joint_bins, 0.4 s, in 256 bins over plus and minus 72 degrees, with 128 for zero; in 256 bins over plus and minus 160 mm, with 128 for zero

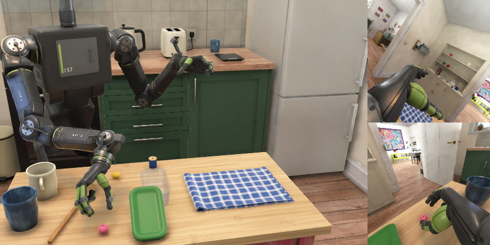R joints 39 4 -41 64 -32 -83 132, 656 -180 70, 68 -4 -73, 10 -99 14, 45, tips 15 17 124, 24 77 125, 6 77 125, -10 41 66, -21 39 60. L joints -11 23 41 136 68 -47 49, 417 338 359, 70 -70 -14, -71 -64 -30, 96, tips 15 12 123, 21 -106 124, 4 -106 125, -13 -107 122, -28 -104 102. Torso joints 427. Camera 1485 -486 674, -75 55 -37, 59 81 0

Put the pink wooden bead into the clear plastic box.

129 127 128 125 128 129 129 120 128 128 128 128 128 128 128 128 128 128 128 128 128 128 128 128 128 128 128 128 128 128 255 128 128 128 128 128 128 128 128 128 128 128 128 128 128 128 128
